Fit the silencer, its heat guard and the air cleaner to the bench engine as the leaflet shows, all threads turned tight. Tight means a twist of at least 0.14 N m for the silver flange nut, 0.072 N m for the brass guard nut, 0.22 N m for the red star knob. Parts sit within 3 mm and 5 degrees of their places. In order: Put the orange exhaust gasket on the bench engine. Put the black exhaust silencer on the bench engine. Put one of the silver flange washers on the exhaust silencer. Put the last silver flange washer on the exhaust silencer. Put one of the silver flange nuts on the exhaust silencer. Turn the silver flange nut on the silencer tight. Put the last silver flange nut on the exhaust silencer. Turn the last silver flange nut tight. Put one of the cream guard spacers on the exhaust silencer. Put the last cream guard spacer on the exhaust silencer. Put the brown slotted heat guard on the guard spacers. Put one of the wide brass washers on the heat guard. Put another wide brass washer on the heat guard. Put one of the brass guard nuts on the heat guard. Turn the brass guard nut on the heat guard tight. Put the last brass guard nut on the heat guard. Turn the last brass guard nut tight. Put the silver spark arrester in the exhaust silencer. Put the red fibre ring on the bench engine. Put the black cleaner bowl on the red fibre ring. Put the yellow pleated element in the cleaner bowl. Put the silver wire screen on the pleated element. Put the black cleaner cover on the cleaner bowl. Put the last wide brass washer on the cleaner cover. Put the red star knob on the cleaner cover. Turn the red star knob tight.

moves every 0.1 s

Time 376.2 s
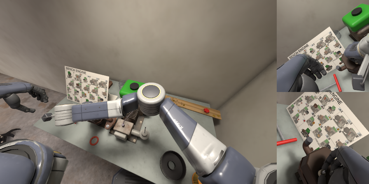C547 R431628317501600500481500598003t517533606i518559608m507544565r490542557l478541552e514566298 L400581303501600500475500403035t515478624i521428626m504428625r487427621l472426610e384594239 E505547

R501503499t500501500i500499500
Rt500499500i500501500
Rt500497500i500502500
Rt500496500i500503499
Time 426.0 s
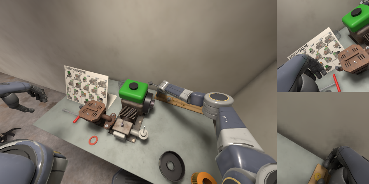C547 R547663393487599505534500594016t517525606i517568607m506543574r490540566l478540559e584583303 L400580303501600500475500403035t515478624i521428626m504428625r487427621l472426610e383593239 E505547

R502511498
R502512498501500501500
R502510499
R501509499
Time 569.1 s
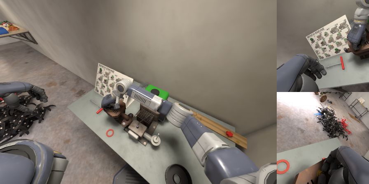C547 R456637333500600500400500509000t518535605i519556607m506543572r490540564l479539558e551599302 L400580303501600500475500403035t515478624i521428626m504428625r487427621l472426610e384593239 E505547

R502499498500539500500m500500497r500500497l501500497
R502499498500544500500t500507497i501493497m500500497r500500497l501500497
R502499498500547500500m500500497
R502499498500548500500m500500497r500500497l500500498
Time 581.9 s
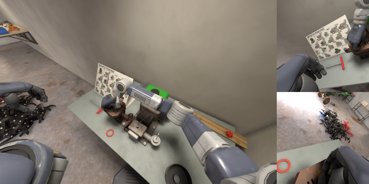C547 R456637333500600500400500499001t518535606i518557608m507543574r490541566l479539560e551597303 L400580303501600500475500403035t515478624i521428626m504428625r487427621l472426610e383593239 E505547

R502499499500527500500t501506496i502494496m500500497r500500497
R502500499500540500500i501494496m500500497r500500497l501500497e504518490
R502500498500545500500t500507497i501493496m500500497r500500497l501500497
R502499498500547500500m500500497r500500497
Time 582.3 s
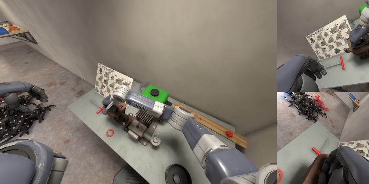C547 R456637333500600500413501549000t518536605i519557607m507543570r490540563l479539557e553603299 L400580303501600500475500403035t515478624i521428626m504428625r487427621l472426610e383593239 E505547

R502499498500548500500m500500497r500500497l500500498
R502499498501546500500t501504499i501495498m500500499r500500499
R501499499501540500500t500500499i500499500m500500501r500500501l500500501
Rt500498500i499501500m500500502
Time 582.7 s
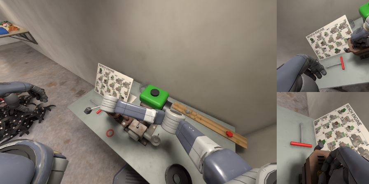C547 R457637333499600500466500594000t517536606i519557608m507543569r491540561l479539555e543605297 L400580303501600500475500403035t515478624i521428626m504428625r487427621l472426610e383593239 E505547

R501500499500485499500t500497500i499503500
R501501500500458499500i500503499r500500501
R501500500500451500500
R501499499500451500500t500503501i500497500m500500505r499500504l500500504e518491508
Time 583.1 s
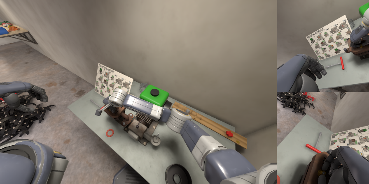C547 R456637333501600500420501560003t517533606i518560607m507543570r491540563l479539556e550605298 L400580303501600500475500403035t515478624i521428626m504428625r487427621l472426610e383593239 E505547

R500498499500452500500t500501500i500499500m500500504l500500503
R499499499500453501500t500503499i500497499m500501502r500500501l500500501
R499499499500461502500t501505497i501495497m500500497r500500497l500500497e494485508
R500498499500473501500t501506497i501494497
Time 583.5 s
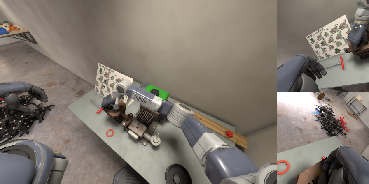C547 R456637333500600500400500502000t518536605i519557606m507543572r490540564l479539557e551600302 L400580303501600500475500403035t515478624i521428626m504428625r487427621l472426610e383594239 E505547

R501498499500494500500t501507497i501494498m500500497r500500497
R501499499500518500500m500500497r500500497l501501498
R502499499500535500500t500507497m500500497l501501498
R502500499500543500500t500508496i501494497m500500497r500500497l501501498e504513493
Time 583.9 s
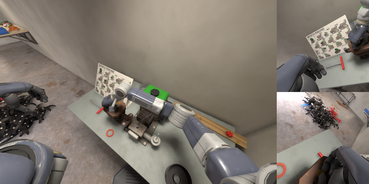C547 R456637333501600500403501525000t518536606i519557607m507543568r490540561l479540555e553600301 L400580303501600500475500403035t515478624i521428626m504428625r487427621l472426610e383594239 E505547

R502500499500545500500m500500497r500501497l500500498
R502500498500547500500m500500497l500500498
R502500498500549500500t501506497i501494497
R502500499500544500500t500502499i500497499m500500501r500499500
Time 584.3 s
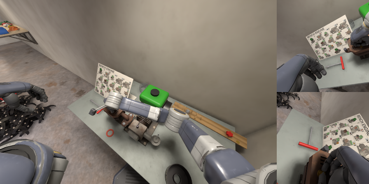C547 R457637332500600500450501587000t517536606i518557607m507543565r490541558l479540552e548604298 L400580303501600500475500403035t515478624i521428626m504428625r487427621l472426610e383593239 E505547

R501500499501535500500t500499500i500501500r500499501l500500501
R501500499501504500500t500498500i500502500e497497501
R501500499500467500500t500497500i499504500r500500501e523498506
R502499500499451500500
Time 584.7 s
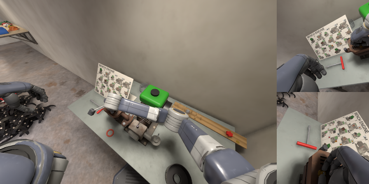C547 R457637333501600500440501580003t517534606i518560608m507543566r490540559l478540553e547604298 L400580303501600500475500403035t515478624i521428626m504428625r487427621l472426610e384593239 E505547

R501499500500450500500t500498500i500502500
R499498500500452501500t501500500i500499500m499500508r500500507l500499506
R498498499500453501500t501503499i501497499m499500507r500500506
R499498499500456501500t500504500i500495500m500501506r500501506e496484509
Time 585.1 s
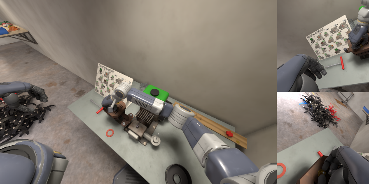C547 R456637333501600500402501520002t518534606i519559607m506543573r490540565l478539559e552601301 L400580303501600500475500403035t515478624i521428626m504428625r487427621l472426610e383593239 E505547

R500498499500467501500m500501502
R500498499500482501500t499500500i499500500
R501499499500507501500t500502498i500498498m500500499r500500498l501500499
R502500499500528500500t501506497i501496497m500500497r500500497l501500497
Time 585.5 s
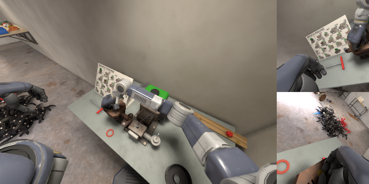C547 R456637333500600500400500504001t517535606i518558607m506544574r490541566l478539559e551598302 L400580303501600500475500403035t515478624i521428626m504428625r487427621l472426610e383593239 E505547

R502500498500539500500t501506497i501495497e504519489
R502499498500544500500t501507497i501494497m500500497r499500497
R501499498500548500500t501506498i501493497m500500497r499500497l501500498
R501500498501550500500m500500497l501501498
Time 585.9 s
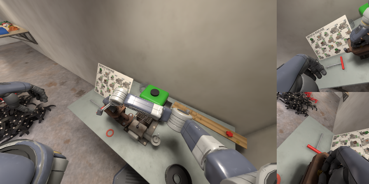C547 R457637333500600499430501571000t517536605i518557607m506544569r490540562l479539556e551605298 L400580303501600500475500403035t515478624i521428626m504428625r487427621l472426610e383593239 E505547

R501500498501548500500t501503499i501496498m500500499r500500499l500500499
R501500498500540500500t500500499i500500499m500500502r500500501l500500501
R501500499500528500500t500499500i500502500
R501499499500514499500t500497501i499503500r500500502
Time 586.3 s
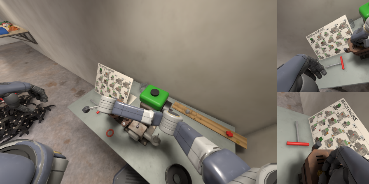C547 R457637333500600500474500597001t517535605i518559607m506544570r490540562l479539556e541606296 L400580303501600500475500403035t515478624i521428626m504428625r487427621l472426610e384593239 E505547

hold
Rt501498500i500502500
Rt500499500m500500502r500500501l500500502
Rt500499500i500501500r500500502
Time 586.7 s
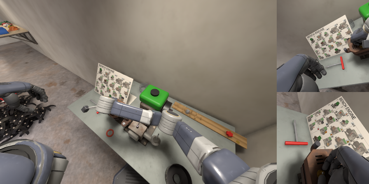C547 R457637333500600500476501597004t518533606i518561607m506544572r490540563l479539557e539605296 L400580303501600500475500403035t515478624i521428626m504428625r487427621l472426610e383593239 E505547

R501500498501497500500t500498500i500502500m500500502r500500502
R500500499500481500500t500499500m500500502r500500502l500500502
R501500500500463500500e527501505
R501499500500455500500
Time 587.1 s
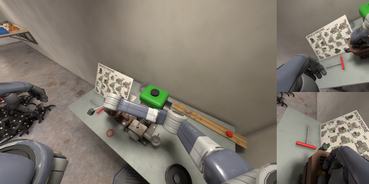C547 R457637333501600500442501581007t518532606i518563607m506544574r490540566l478539559e546606297 L400580303501600500475500403035t515478624i521428626m504428625r487427621l472426610e384593239 E505547

R501499500500453501500
R500499500500453501500
R500498500500456501500t500502500i500498500
R499498499500471501500t500505500i500496500
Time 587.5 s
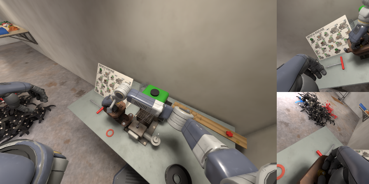C547 R456637333501600500406501533006t518532606i518563607m506544574r490540566l478539560e552603299 L400580303501600500475500403035t515478624i521428626m504428625r487427621l472426610e383593239 E505547

R500498499500488501500i500496500
Rt500502500i500495500
Rt500497500i500495500
Rt500497500
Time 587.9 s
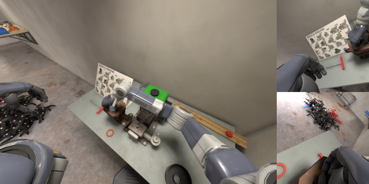C547 R456637333500600500403500523001t517534606i518557608m506544574r490540566l478539560e552603300 L400580303501600500475500403035t515478624i521428626m504428625r487427621l472426610e383593239 E505547

Rt500501499i500498499
Rt502514493i503489492m500500498r500500498l501500498
Rt503523486i505481485m500500497r500500497
Rt504526482i506477480m500500497l501500497
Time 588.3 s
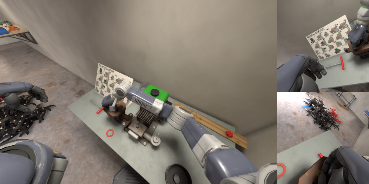C547 R456637333500600500403500523000t518535605i519556608m507544572r490540564l479539558e552603300 L400580303501600500475500403035t515478624i521428626m504428625r487427621l472426610e383593239 E505547

Rm500500497r500500497
R501500498501505500500t503527481i506475479m500500497r500500497l501500498
R501500498500511500500m500500497l501500498
R501500499500514500500m500500497r500500497l500500498e502501500
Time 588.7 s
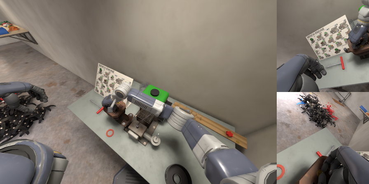C547 R456637333500600500405500531000t518536606i519557608m507544568r490540561l479539555e552604299 L400580303501600500475500403035t515478624i521428626m504428625r487427621l472426610e383593239 E505547

R501500499500514500500
R501500499500514500500i506474478m500500497r500501497l500500498
R501501499500515500500
R501501499500515500500m500500497r500501498l500501498
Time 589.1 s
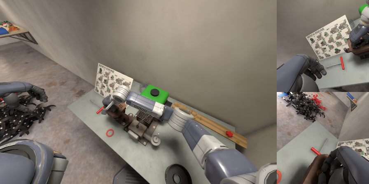C547 R456637333500600500414500551000t518536606i519557608m507544565r490541558l479539553e552604299 L400580303501600500475500403035t515478624i521428626m504428625r487427621l472426610e383593239 E505547

R501501498500514499500
R501501499500514499500
R501501499500514500500m500501499r499501499l500501499
R501501498500514500500
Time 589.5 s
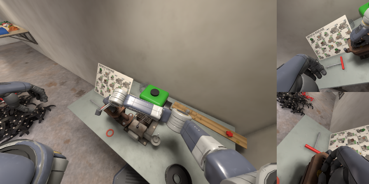C547 R456637333500600500429500570000t518537606i519557608m507544563r490541557l478541552e550606298 L400580303501600500475500403035t515478624i521428626m504428625r487427621l472426610e383593239 E505547

R501501498500514500500
R501501499500514500500t504525481i507474477r500502499l500501499e492498500
R501500499500514499500t503522484i505476481r500501499
R501500499500510499500t501510494i502489493
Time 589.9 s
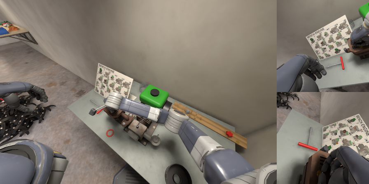C547 R457637333500600500445500583000t518536606i519557608m507545563r490543556l478542551e547606297 L400580303501600500475500403035t515478624i521428626m504428625r487427621l472426610e383593239 E505547

Rt500499500i500501500r500499501l500499501
Rt500498500i500502500r500499501
Rt500497500i500504500
Rt500495501i500505500
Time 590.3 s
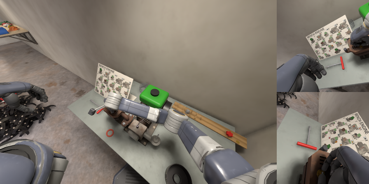C547 R457637333500600500446500584002t518535606i518559608m507545563r490542557l478541552e547606297 L400580303501600500475500403035t515478624i521428626m504428625r487427621l472426610e383593239 E505547

Rt500495500i500505500m500499504r500499502l501500501
Rt500498500m500499506r500499506l501500503
Rm500500507l501499503
Ri500500499m500500506l501497504
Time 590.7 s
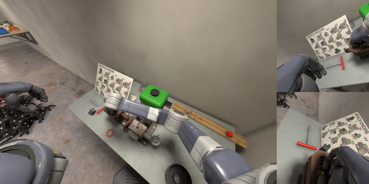C547 R457637333500600500446500584008t518531606i518563608m507544569r490541562l478540555e547606297 L400580303501600500475500403035t515478624i521428626m504428625r487427621l472426610e383593239 E505547

Rm500500505r500500502l501498503
Rm500499504r500500502l501499503
Rr500500502
R501500499500499500500r500500502l500500502
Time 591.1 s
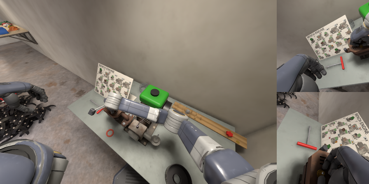C547 R457637333500600500446500584007t518531606i518563607m507543574r490541564l479539558e547606297 L400580303501600500475500403035t515478624i521428626m504428625r487427621l472426610e383593239 E505547

R500500499500483500500r500500502
R500500499500464500500
R501499499500455500500l500501501
R500499500500453501500
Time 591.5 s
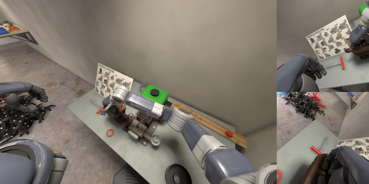C547 R456637332501600500411501545007t518531606i518563607m507543574r490541566l479539559e551604299 L400580303501600500475500403035t515478624i521428626m504428625r487427621l472426610e383593239 E505547

R500499500500454501500
R500498499500454501500
R499498498500466501500t500505500i500496500
R500498499500485501500
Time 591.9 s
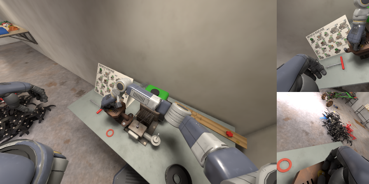C547 R456637333500600500400500490004t518533606i518561607m507543574r490541566l479539560e548599301 L400580303501600500475500403035t515478624i521428626m504428625r487427621l472426610e384593239 E505547

R501499499i500496500
Rt500498500i500495500
hold
Ri501495500
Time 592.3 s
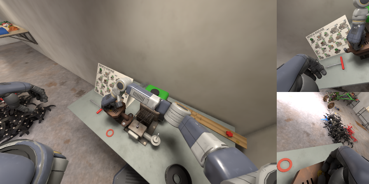C547 R456637333500600500401500489002t518533606i519556608m507543574r490541566l479539560e548599302 L400580303501600500475500403035t515478624i521428626m504428625r487427621l472426610e383593239 E505547

Ri500499500
Rt501512494i502490494m500500498r500500498l500500499
Rt503522487i504482486m500500497r500500497l500500497
Rt504527482i506477480m500500497l501500497
R502500499500504500500m500500497r500500497
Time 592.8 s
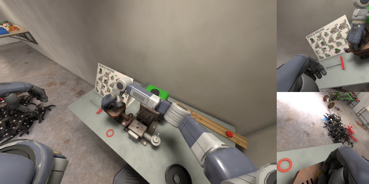C547 R456637333500600500401500489000t518535606i519555608m507543572r490541564l478539558e548599302 L400580303501600500475500403035t515478624i521428626m504428625r487427621l472426610e383593239 E505547

R502500499500510500500t503527480i506475478m500500497r500500497l501501498e507501500
R502500499500514500500t504527480m500500497l501500498
R501500499500516500500m500500497r500500497l500500498
R501500499501516500500i506474477m500500497l500500498
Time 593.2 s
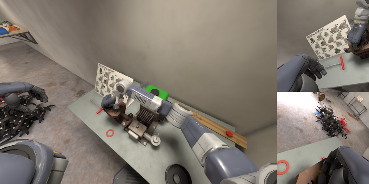C547 R456637333500600500400500509000t518536606i519556608m507543568r490540561l479540555e551600301 L400580303501600500475500403035t515478624i521428626m504428625r487427621l472426610e383593239 E505547

R501500499501516500500
R501500499500516500500m500500497r500501497l500501498
R501500499500516500500
R501500499500516500500
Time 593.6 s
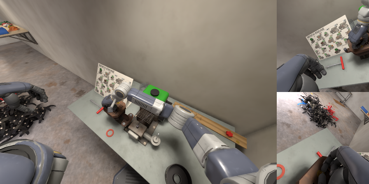C547 R456637333500600500404500530000t518536606i519556608m507543565r490541558l479540553e553602300 L400580303501600500475500403035t515478624i521428626m504428625r487427621l472426610e383593239 E505547

R502500499500516500500t504526482i506475478m500501499l500501499
R501500499500511500500t502513492i503486491
R501500499500505500500t500499500i500499500m500500501r500500501l500500501
Rt500498500i500502500m500499501l500499501
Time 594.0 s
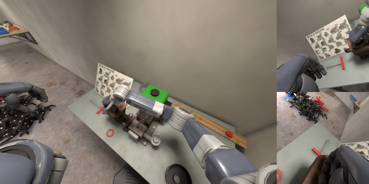C547 R456637333500600500412500548000t517535606i518556609m507544564r490541557l478541552e552604299 L400580303501600500475500403035t515478624i521428626m504428625r487427621l472426610e384593239 E505547

Rt500497500i500503500
Rt500496500i500505500
Rt500495500i499506500m500500503r500500502l500500502
Rt500498500i499504499m500500506r500500503l500500503
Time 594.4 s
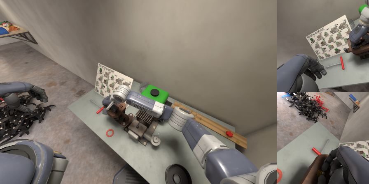C547 R456637333500600500412500548004t517532606i519560609m507543565r490541558l478540553e552604299 L400580303501600500475500403035t515478624i521428626m504428625r487427621l472426610e383593239 E505547

Rm500500506r500500504l500500503
Rm499500506r500500504l500500503
hold
hold
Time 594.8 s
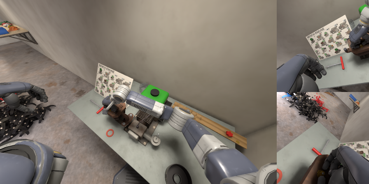C547 R456637333500600500412500548007t517531606i518563608m506543572r490541563l478540557e552604299 L400580303501600500475500403035t515478624i521428626m504428625r487427621l472426610e383593239 E505547

R501500499500489500500m500501502r500500502l500500501e502495504
R501499499500480500500t500504500i500496500r500499503l501499502
R501499499500485500500t500505500i500495500
Rl501499502
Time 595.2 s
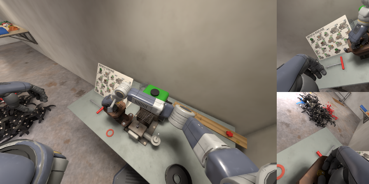C547 R456637333500600500405500530004t517534606i518560608m506543574r490540566l479540559e553601300 L400580303501600500475500403035t515478624i521428626m504428625r487427621l472426610e383593239 E505547

R501499499i500495500
Rt500497500i500495500
Ri501495500
Rt501503498i501495497r500500499l500500499
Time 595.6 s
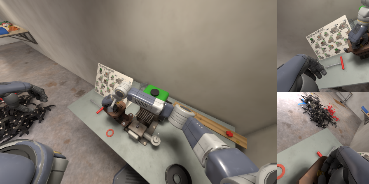C547 R456637333500600500404500529002t517534607i518557609m506544574r490540566l479539560e553601301 L400580303501600500475500403035t515478624i521428626m504428625r487427621l472426610e383593239 E505547

Rt502516492i503486490m500500497r500500497l500500498
Rt503525484i505479482l500500497
Rt504526481i506477479m500500497r500500497l501500497
R501500498501501501500t504527480i506475478m500500497r500500497
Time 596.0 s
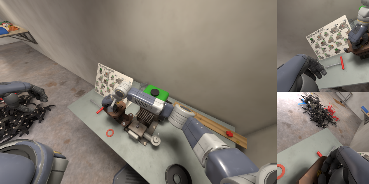C547 R456637333500600500404500529000t518535606i519556608m506544572r491540564l479539557e553601301 L400580303501600500475500403035t515478624i521428626m504428625r487427621l472426610e383593239 E505547

R501500498501506500500t504527480m500500497l501501498
R501500499500511500500i506474478m500500497r500500497l500500498
R501500499500514500500m500500497l500500498
R502501499500515500500m500500497r500500497l500500498
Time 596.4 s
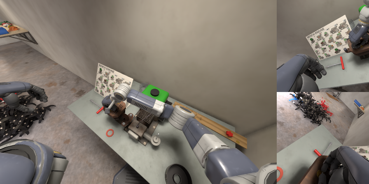C547 R456636333500600500408500540000t517536606i519556609m506544568r491540561l479540555e553603300 L400580303501600500475500403035t515478624i521428626m504428625r487427621l472426610e383593239 E505547

R502501499500515500500
R502501499500514500500i506474477m500500497r499501498l500501498
R502501499500514500500e496500500
R502501499500515500500
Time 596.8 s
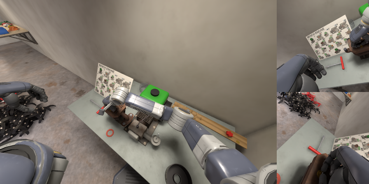C547 R456636333500600500419500559000t516536606i519556609m506544565r490540558l479540553e552604299 L400580303501600500475500403035t515478624i521428626m504428625r487427621l472426610e383593239 E505547

R502501499500515500500m500501499r500501499l500501499
R502501499500514499500
R502501499500514499500
R502501499500515500500m500501499r500501499
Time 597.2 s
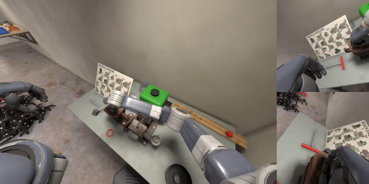C547 R456636333500600501434500575000t516536606i519556609m506545563r490541557l478541551e549604299 L400580303501600500475500403035t515478624i521428626m504428625r487427621l472426610e383593239 E505547

R502501499500515500500
R502501499499514500500t505521486i504478484
Rt502508496i501492496m500499500
R502501499500503499500t500499500i500501500m500499501r500499501
